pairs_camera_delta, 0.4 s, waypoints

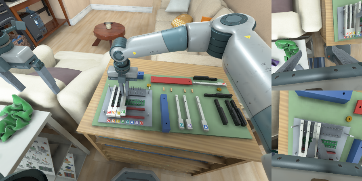R -57 14 656, 0 64 77, 100 6 -4, 11. L -365 -6 459, 0 64 77, 100 7 -6, 128. Base. Camera 586, 0 -64 -77

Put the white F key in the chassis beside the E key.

R: position x=+0 y=+7 z=+8 rotation rx=-0.1 ry=+0.3 rz=+0.3 grip=-11 | L: position x=+0 y=+0 z=+0 rotation rx=+0.1 ry=+0.0 rz=+0.0 | base forward=+0 left=+0 turn_left=+0.0
